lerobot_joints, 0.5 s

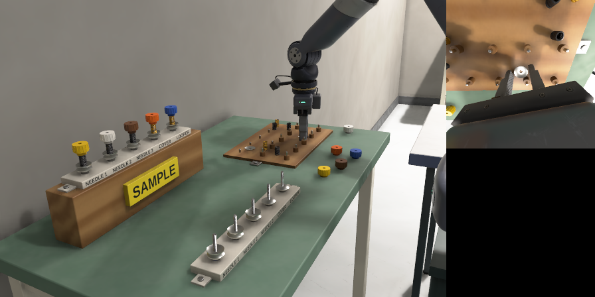R joints 18 51 80 0 49 -35, 532 -156 20, 0 0 -100, 29 -96 0, 35. Torso joints 529. Base. Camera 123 930 410, 50 -80 -35, -86 -51 -5
{"j1.pos": 18.2, "j2.pos": 50.9, "j3.pos": 80.2, "j4.pos": -0.3, "j5.pos": 48.8, "j6.pos": -35.0, "grip.pos": 32, "t1.pos": 529.3, "forward.pos": 0.0, "left.pos": 0.0, "turn_left.pos": 0.0}

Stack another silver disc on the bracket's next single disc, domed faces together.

{"j1.pos": 18.3, "j2.pos": 51.1, "j3.pos": 80.1, "j4.pos": -0.3, "j5.pos": 48.8, "j6.pos": -35.0, "grip.pos": 16, "t1.pos": 529.0, "forward.pos": -0.1, "left.pos": 0.0, "turn_left.pos": 0.0}
